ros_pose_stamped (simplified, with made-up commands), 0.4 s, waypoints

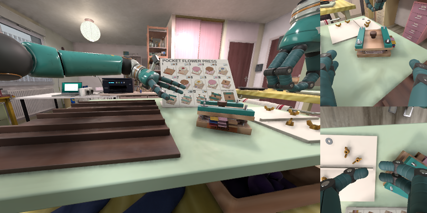R 464 -275 901, -1 1 -100, -25 97 1, 17, tips 0 -18 129, 12 17 131, -12 16 130. L 561 -9 888, -31 -85 -43, -93 37 -7, 126, tips 0 79 143, 12 -77 144, -12 -77 144. Base. Camera 184 9 924, 97 9 -23, 9 -100 0
right_pose: {position: {x: 0.4637, y: -0.2749, z: 0.9010}, orientation: {x: 0.127, y: -0.992, z: -0.005, w: 0.003}}
right_gripper: {position: 0.0172}
right_thumb: {thumb_x: 0.0000, thumb_y: -0.0177, thumb_z: 0.1293}
right_index: {index_x: 0.0115, index_y: 0.0167, index_z: 0.1308}
right_middle: {middle_x: -0.0115, middle_y: 0.0165, middle_z: 0.1303}
left_pose: {position: {x: 0.5611, y: -0.0089, z: 0.8880}, orientation: {x: 0.457, y: -0.711, z: 0.325, w: 0.425}}
left_gripper: {position: 0.1261}
left_thumb: {thumb_x: 0.0000, thumb_y: 0.0788, thumb_z: 0.1429}
left_index: {index_x: 0.0115, index_y: -0.0773, index_z: 0.1444}
left_middle: {middle_x: -0.0115, middle_y: -0.0775, middle_z: 0.1445}
base: {forward: 0.0000, left: 0.0000, turn_left: 0.000}

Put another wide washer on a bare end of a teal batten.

right_pose: {position: {x: 0.4529, y: -0.3692, z: 0.8997}, orientation: {x: 0.203, y: -0.979, z: -0.004, w: 0.002}}
right_gripper: {position: 0.0170}
right_thumb: {thumb_x: 0.0000, thumb_y: -0.0172, thumb_z: 0.1295}
right_index: {index_x: 0.0115, index_y: 0.0160, index_z: 0.1307}
right_middle: {middle_x: -0.0115, middle_y: 0.0161, middle_z: 0.1302}
left_pose: {position: {x: 0.5610, y: -0.0089, z: 0.8880}, orientation: {x: 0.457, y: -0.711, z: 0.325, w: 0.425}}
left_gripper: {position: 0.1257}
left_thumb: {thumb_x: 0.0000, thumb_y: 0.0787, thumb_z: 0.1429}
left_index: {index_x: 0.0115, index_y: -0.0777, index_z: 0.1441}
left_middle: {middle_x: -0.0115, middle_y: -0.0776, middle_z: 0.1444}
base: {forward: 0.0000, left: -0.0001, turn_left: 0.000}
